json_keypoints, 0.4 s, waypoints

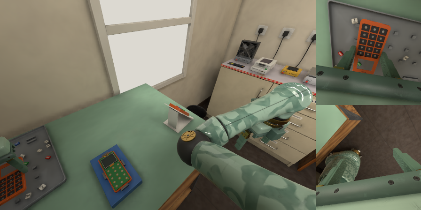R 402 -424 47, 0 0 -100, 2 -100 0, 110. L 446 370 67, 0 1 -100, -51 86 1, 57. Base. Camera 204 -18 461, 75 -17 -63, -21 -98 0
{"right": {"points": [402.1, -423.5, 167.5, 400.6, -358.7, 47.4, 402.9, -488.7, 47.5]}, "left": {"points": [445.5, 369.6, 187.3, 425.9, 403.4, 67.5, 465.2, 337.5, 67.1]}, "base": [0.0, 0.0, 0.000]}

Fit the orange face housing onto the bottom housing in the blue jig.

{"right": {"points": [401.8, -423.6, 167.4, 400.4, -358.7, 47.4, 402.8, -488.7, 47.5]}, "left": {"points": [433.8, 224.4, 186.7, 417.0, 253.6, 66.8, 450.0, 195.5, 66.6]}, "base": [-0.1, 0.1, 0.000]}
